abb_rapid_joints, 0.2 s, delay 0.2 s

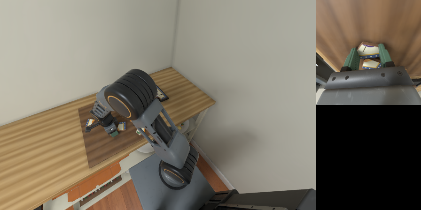R joints -29 26 115 0 40 114, 419 201 29, 0 0 -100, 99 10 0, 51. Torso joints 462. Base. Camera 6 127 646, 56 -33 -76, -51 -86 0
MoveAbsJ [-29.2,25.8,114.5,-0.1,39.8,113.5], vmax, fine, tool0;
g_MoveTo 50.8;
Set_torso [462.5];
Set_base [0.0,0.0,0.0];

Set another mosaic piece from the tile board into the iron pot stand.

MoveAbsJ [-29.1,24.1,114.2,-0.2,41.8,114.0], vmax, fine, tool0;
g_MoveTo 46.6;
Set_base [0.2,0.0,0.0];
